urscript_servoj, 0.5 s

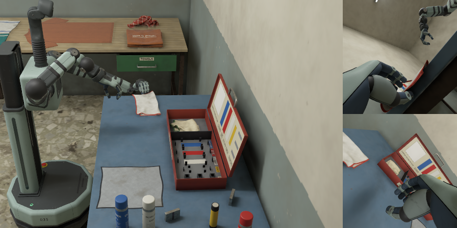R joints 166 59 58 115 80 -15 -36, 439 -295 210, 8 2 -100, 100 0 8, 27, tips 13 20 104, 17 59 105, 3 59 105, -11 59 102. L joints 60 25 97 36 -59 -73 -61, 591 102 6, 13 -94 -31, -4 31 -95, 19, tips 13 -22 105, 18 -53 106, 3 -53 105, -11 -53 102. Torso joints 555. Base. Camera 556 -1992 1132, 8 85 -52, 100 -8 3
servoj([2.8906, 1.0215, 1.0153, 2.0077, 1.3985, -0.2555, -0.6363]) # right
rq_move(171) # right
set_thumb([0.013, 0.020, 0.104]) # right
set_index([0.017, 0.059, 0.105]) # right
set_middle([0.003, 0.059, 0.105]) # right
set_ring([-0.011, 0.059, 0.102]) # right
servoj([1.0495, 0.4398, 1.6856, 0.6313, -1.0342, -1.2765, -1.0630]) # left
rq_move(195) # left
set_thumb([0.013, -0.022, 0.105]) # left
set_index([0.018, -0.053, 0.106]) # left
set_middle([0.003, -0.053, 0.105]) # left
set_ring([-0.011, -0.053, 0.102]) # left
set_torso([0.555])
set_base([0.000, 0.000, 0.0000])

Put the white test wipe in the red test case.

set_index([0.017, 0.060, 0.105]) # right
set_ring([-0.011, 0.059, 0.103]) # right
rq_move(255) # left
set_thumb([0.013, -0.031, 0.105]) # left
set_index([0.018, -0.041, 0.106]) # left
set_middle([0.003, -0.043, 0.105]) # left
set_ring([-0.011, -0.044, 0.102]) # left
set_base([0.000, 0.000, -0.0002])
